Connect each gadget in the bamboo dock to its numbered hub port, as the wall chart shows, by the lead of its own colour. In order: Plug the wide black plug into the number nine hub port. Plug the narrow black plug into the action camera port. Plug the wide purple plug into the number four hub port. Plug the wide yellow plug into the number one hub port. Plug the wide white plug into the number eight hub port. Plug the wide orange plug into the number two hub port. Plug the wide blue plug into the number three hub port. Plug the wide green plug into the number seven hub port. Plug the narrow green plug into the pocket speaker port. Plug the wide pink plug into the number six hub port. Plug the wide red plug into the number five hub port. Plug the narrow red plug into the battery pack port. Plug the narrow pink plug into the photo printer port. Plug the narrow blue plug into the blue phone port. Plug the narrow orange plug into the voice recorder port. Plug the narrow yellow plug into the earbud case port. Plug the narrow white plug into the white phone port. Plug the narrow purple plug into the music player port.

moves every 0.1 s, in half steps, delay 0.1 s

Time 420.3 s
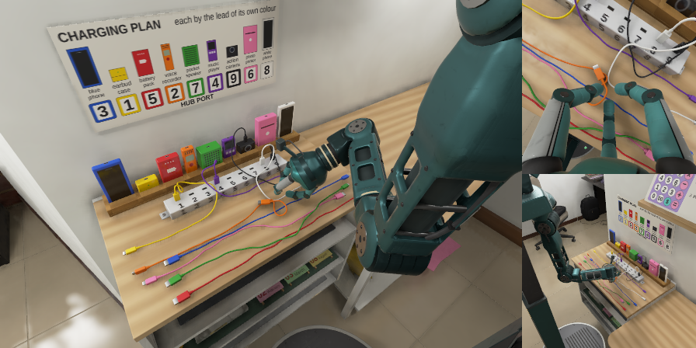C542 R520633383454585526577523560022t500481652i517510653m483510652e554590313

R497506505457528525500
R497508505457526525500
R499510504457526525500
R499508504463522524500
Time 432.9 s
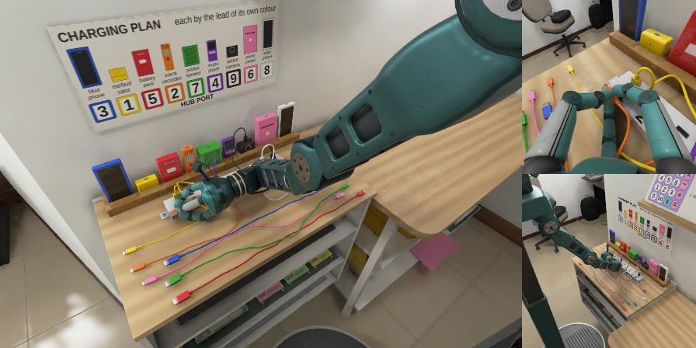C542 R452640369413548495526555580004t500498646i512507652m487508652e531577344

R501496498
R505494495
R504492493
R504492493
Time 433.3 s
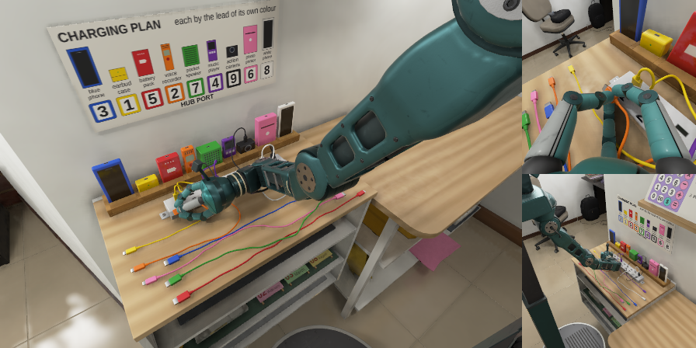C542 R453639369413549495526555579003t500499645i512507652m487508652e533579341

hold
hold
hold
hold
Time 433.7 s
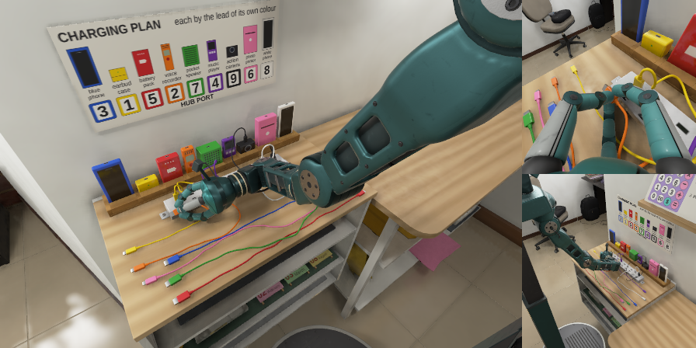C542 R453639368413549495526555579003t500499645i512507652m487508652e534581338

hold
R503484497504494499500
R507466494510488498500
R511452493517484494500
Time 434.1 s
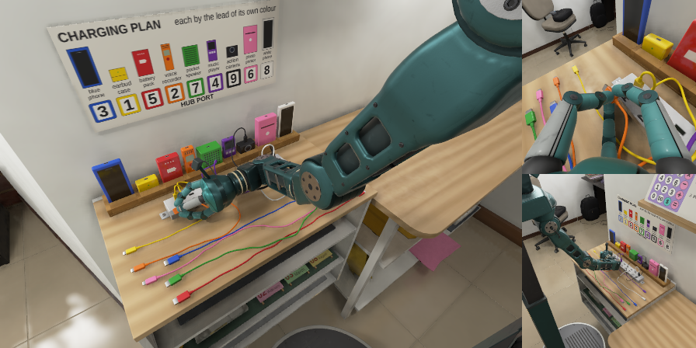C542 R453636367413549493524553581003t500499645i512507652m487508652e535581338

R513444493527482491500
R514442497536482487500
R515446500543484483500
R516456504548486479500
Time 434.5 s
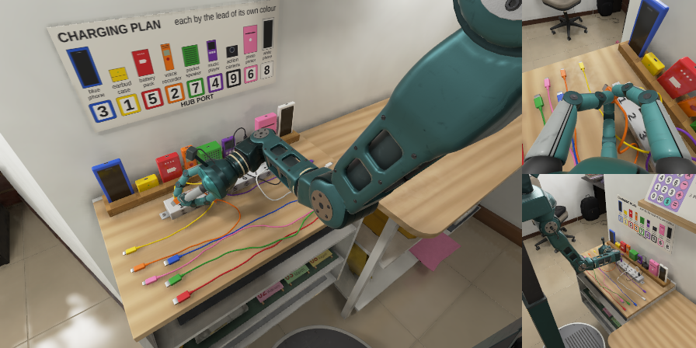C542 R456625367419558495517531594003t500499645i512507652m487508652e538585331

R514468505548486479500
R514478507546486478500
R512488507545486476500
R511498510545484474500
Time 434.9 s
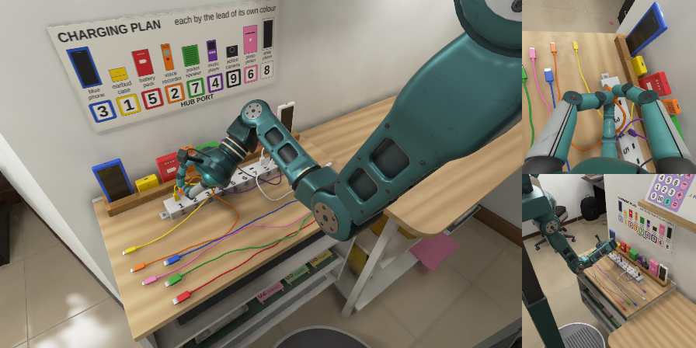C542 R460619368431572513507489599003t500499645i512507652m487508652e539586325

R509508512542484471500
R506516515540482469500
R502522516540480469500
R497526519539480467500
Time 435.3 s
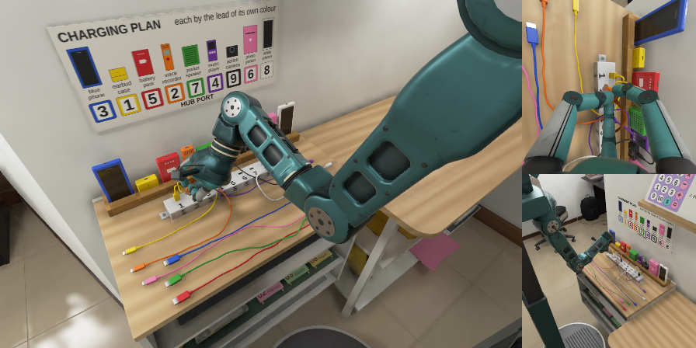C542 R462621371444578526491463592003t500499645i512507652m487508652e536586325

R493530522537480468500
R488532526534482471500
R485530529530484474500
R483526529526488479500
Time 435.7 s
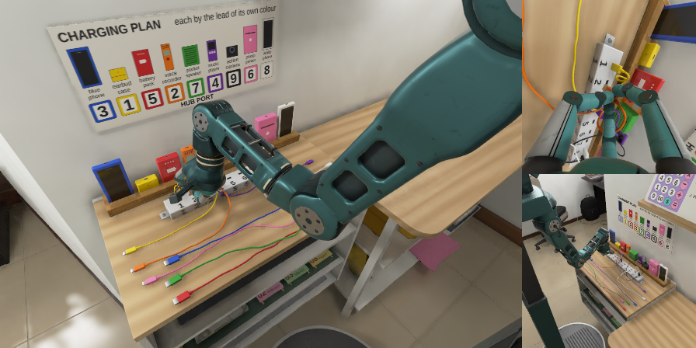C542 R461628377457581540467444576003t500499645i512507652m487508652e530584325

R480522528519492485500
R485516522512494491500
R491508513507498494500
R495502505
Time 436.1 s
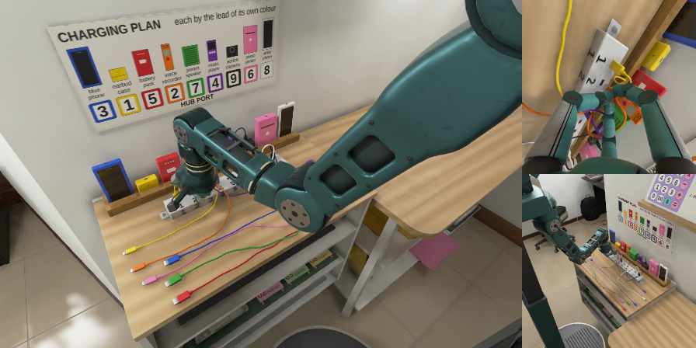C542 R457633383463579548457439567003t500499645i512507652m487508652e523582327

R498500500500500500500
hold
hold
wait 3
R502506500
